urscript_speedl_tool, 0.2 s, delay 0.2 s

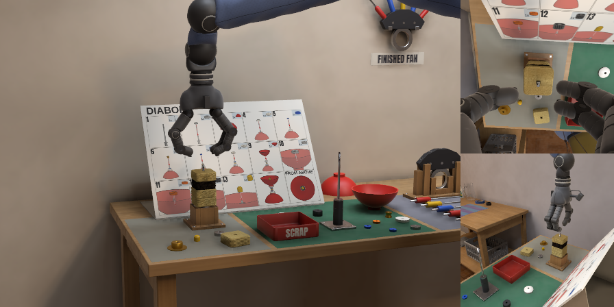R -72 300 1698, 0 100 0, 95 0 32, 49, tips 0 -37 160, 15 35 161, -15 35 161. Camera 487, 0 17 98, 100 1 0

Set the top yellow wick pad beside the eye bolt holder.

speedl(in_tool([0.001, 0.004, -0.002, 0.00, 0.00, 0.00]), a=5)
rq_move(171)
set_thumb([0.000, 0.000, 0.000])
set_index([0.000, 0.000, 0.000])
set_middle([0.000, 0.000, 0.000])
